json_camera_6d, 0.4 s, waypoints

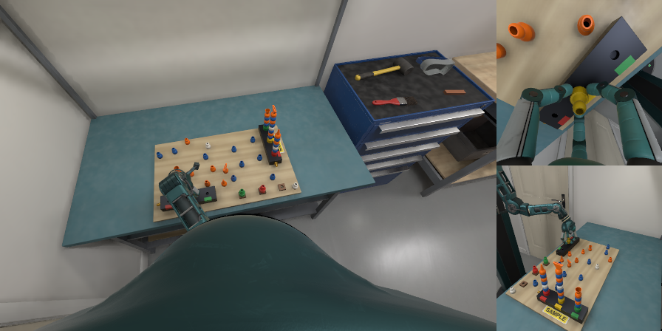R -252 124 866, 1 51 86, 38 79 -48, 27, tips 0 -21 151, 19 11 151, -19 11 151. Base. Camera 869, 0 -51 -86
{"arm": {"position": [-0.252, 0.124, 0.866], "rotation": [0.926, -0.327, 0.189, 0.378, 0.794, -0.476], "gripper": 0.027, "thumb": [0.000, -0.021, 0.151], "index": [0.019, 0.011, 0.151], "middle": [-0.019, 0.011, 0.151]}, "base": [0.000, 0.000, 0.000]}

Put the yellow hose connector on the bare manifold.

{"arm": {"position": [-0.252, 0.124, 0.866], "rotation": [0.908, -0.361, 0.212, 0.419, 0.780, -0.466], "gripper": 0.028, "thumb": [0.000, -0.022, 0.152], "index": [0.022, 0.013, 0.152], "middle": [-0.018, 0.011, 0.151]}, "base": [0.000, 0.000, 0.000]}
